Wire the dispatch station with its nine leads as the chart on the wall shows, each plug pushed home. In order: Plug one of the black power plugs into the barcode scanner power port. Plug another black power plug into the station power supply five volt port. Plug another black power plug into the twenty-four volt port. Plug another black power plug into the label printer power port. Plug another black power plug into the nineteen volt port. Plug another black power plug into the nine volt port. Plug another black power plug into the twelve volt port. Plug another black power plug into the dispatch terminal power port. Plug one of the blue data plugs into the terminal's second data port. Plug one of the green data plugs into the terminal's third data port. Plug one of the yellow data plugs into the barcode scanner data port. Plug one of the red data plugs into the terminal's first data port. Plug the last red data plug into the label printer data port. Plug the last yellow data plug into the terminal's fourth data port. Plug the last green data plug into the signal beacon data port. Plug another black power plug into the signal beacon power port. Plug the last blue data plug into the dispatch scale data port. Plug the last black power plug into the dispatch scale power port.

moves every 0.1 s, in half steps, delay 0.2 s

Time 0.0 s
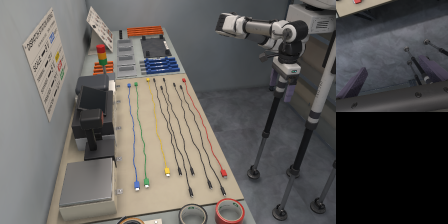C535 R601636471500600500488500599110e563596550

hold
B503499502
B511497508
B523494517
B536491526
B546489534
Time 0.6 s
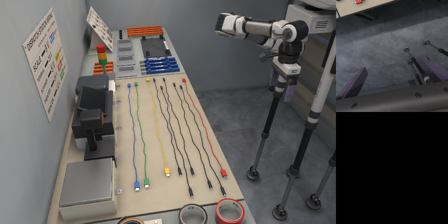C535 R600635470500600500487500599110e562596549

B555488540
B561487545
B565486547
B566485549
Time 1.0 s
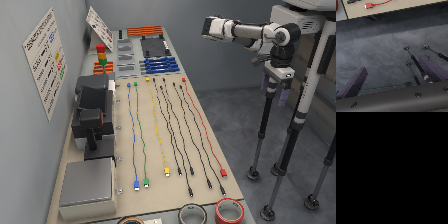C535 R591636461500600500477500597110e546596538

B566485549
B563486547
B558487543
B551489538
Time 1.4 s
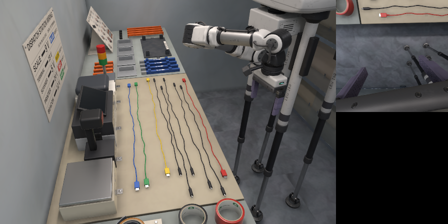C535 R579636448500600500464500593110e525596518

B542490531
B532492523
B520495515
B509498507
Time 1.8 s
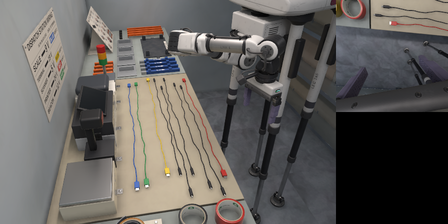C535 R572636437500600500454500589110e509596500

hold
hold
hold
hold
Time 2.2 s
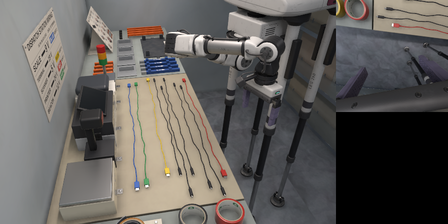C535 R571636436500600500452500588110e506596495

hold
hold
E498500
E481496
E453490
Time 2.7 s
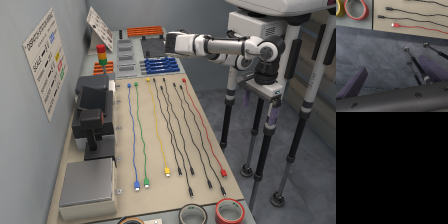C535 R571636436500600500452500588110e506596495

E426484
E415481
E428484
hold
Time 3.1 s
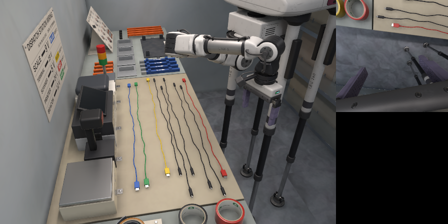C535 R571636436500600500452500588110e506596495

hold
hold
hold
hold
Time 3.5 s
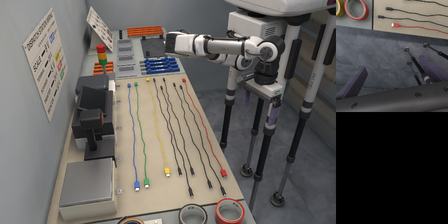C535 R571636436500600500452500588110e506596495

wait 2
R499500498
R492500484495498497500
R479502460486494491500
R457504430475488486500
R430504404464484486500e468552523
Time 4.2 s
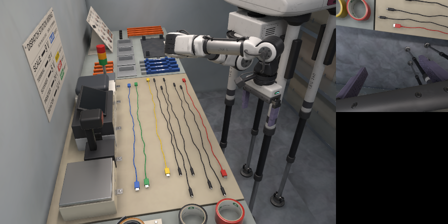C535 R570636433502600497451503587110e506596495

R404502385456482488500e464560533
R372500380448482494500
R342502385444484503500
R322506399444488512500
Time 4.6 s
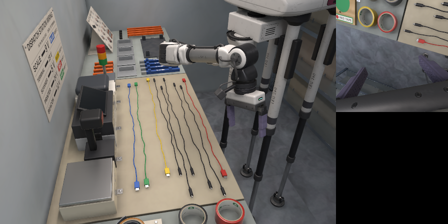C535 R554636413513595472444530577110e500607500

R315510420450492521500
R322514444457496527500e479576544
R346514466467498527500
R381514482477500521500
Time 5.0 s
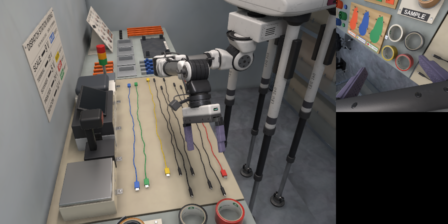C535 R522638396510582444435548559110e493623509

R426508493486500515500
R467504499
hold
hold
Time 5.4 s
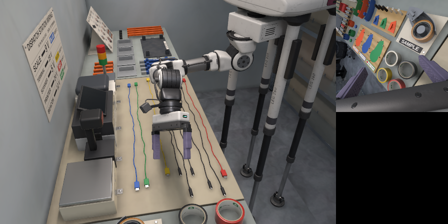C535 R496640391499571430427547549110e491633515

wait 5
R502498499
R503494497498500501500e502506492
R502486492497500505500e504510493
R501476488496498509500e506508485
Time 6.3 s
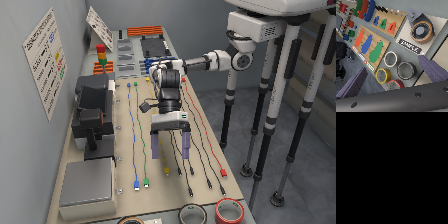C535 R496640391498571430427547550110e491633515

R502462484494496515500e507502477
R503452480492496519500e509502469
R502438476491498521500e513500464
R500428473489498522500e516502457
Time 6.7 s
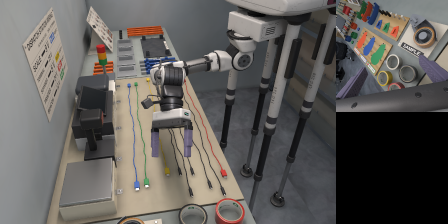C535 R497636389495569428423544547110e492634512

R500422473488498526500e522510448
R496414474487500528500e525506446
R494410480488504526500e530508441
R489408485488508526500e535510436
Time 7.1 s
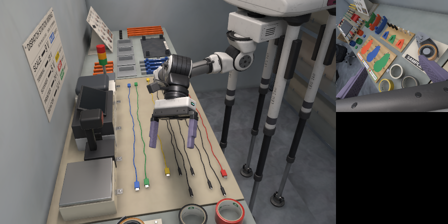C535 R497621384486562423416534543110e495635503

R484412490488510524500e540512435
R478420497491514521500e544510436
R472430506496518518500e553514432
R466448515499520514500e557514431
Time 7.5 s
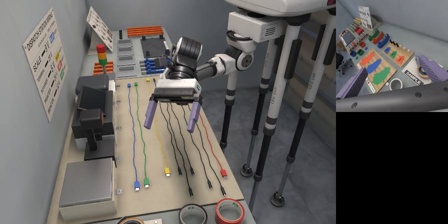C535 R495605380474553419413523543110e502637490

R464470520504522507500e563518435
R462492524508524500500e568518436
R463504528508528494500e575514435
R462506532501534488500e573512443
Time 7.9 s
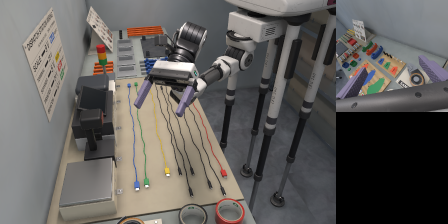C535 R489592382459547422416514553110e514639477

R463500536492540484500e571510451
R459496544484548482500e570508457
R457500552480552481500e569506461
R460514556481556477500e570506465
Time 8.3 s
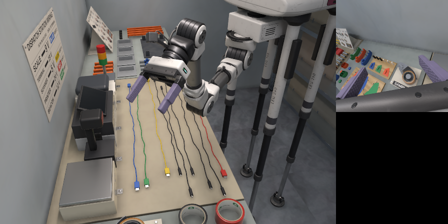C535 R481592388447553433430518569110e528642465

R465526562483556476500e571502467
R477528564485552476500e584496466
R498516563485542478500e595480465
R518502556487528478500e607458465
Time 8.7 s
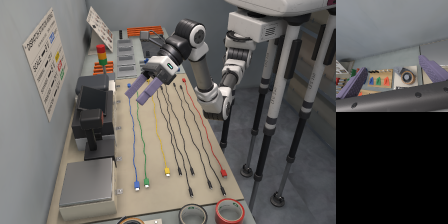C535 R473594399434555449463536586110e543643457

R528500548490512479500e605440471
R525516533497496479500e595436481
R513540513505480481500
R501560494509466486500
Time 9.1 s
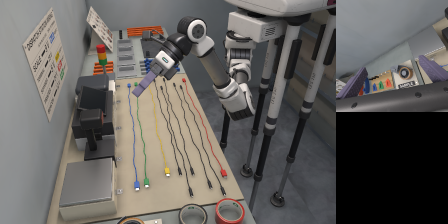C535 R475598412434563459493549587110e563636451

R496570483511458490500
R502572472508452494500
R514570464505452495500e563430496
R523570462503454497500e597372500
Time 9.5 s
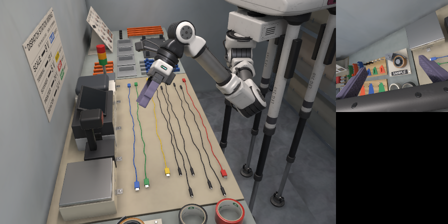C535 R476609412451572450479546587110e568632450

R539566456503456497500e577396506
R538566462502460499500e527452508
R536554461500464500500e515466506
R542550462498466500500e515472506
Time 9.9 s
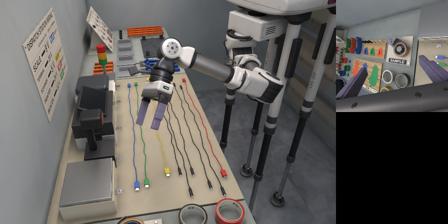C535 R481624404472574439453545576110e580617450

R543540467496470499500e513474505
R540538470496474499500e513480505
R533530475496480501500e512488503
R529524480498484501500e510490502
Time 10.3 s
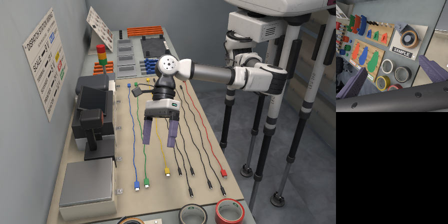C535 R489634396488573433435546561110e583611451

R524516487498486501500e507488504
R516510492498490500500
R507506496
hold
